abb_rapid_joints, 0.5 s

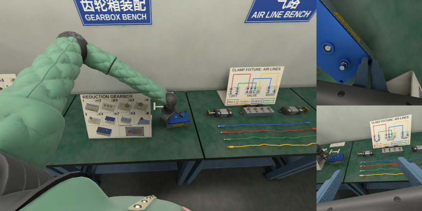R joints -14 47 68 135 -81 92 -10, 420 -583 1372, 77 40 -50, 46 -89 1, 110. L joints 91 33 -126 112 -104 57 -34, 634 97 887, 0 0 -100, -89 46 0, 8. Torso joints 836. Base. Head 16 47. Camera 136 18 1595, 65 19 -73, 28 -96 0
T_ROB_R: MoveAbsJ [-13.8,46.6,68.3,135.3,-81.3,91.8,-10.0], vmax, fine, tool0;
T_ROB_R: g_MoveTo 110.0;
T_ROB_L: MoveAbsJ [91.5,32.5,-125.8,112.2,-104.1,57.3,-33.7], vmax, fine, tool0;
T_ROB_L: g_MoveTo 7.7;
Set_torso [836.2];
Set_base [0.0,0.0,0.0];
Set_head [16.0,47.0];

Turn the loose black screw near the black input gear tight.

T_ROB_R: MoveAbsJ [-13.8,46.7,68.3,135.2,-81.3,91.8,-10.0], vmax, fine, tool0;
T_ROB_L: MoveAbsJ [94.5,30.5,-129.9,112.2,-102.3,53.8,-78.4], vmax, fine, tool0;
T_ROB_L: g_MoveTo 0.0;
Set_head [15.9,47.0];
